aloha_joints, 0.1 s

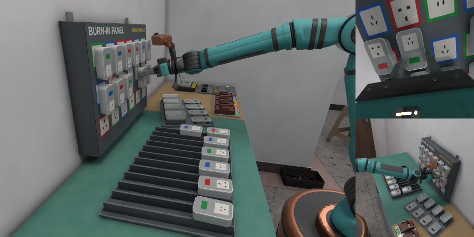R joints 39 15 95 106 15 -110, 825 -548 240, 88 -40 -26, 41 91 0, 53. Camera 927 427 437, -24 -89 -39, -97 25 4
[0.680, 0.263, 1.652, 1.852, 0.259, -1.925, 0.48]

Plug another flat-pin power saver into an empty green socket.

[0.673, 0.295, 1.617, 1.869, 0.255, -1.939, 0.43]
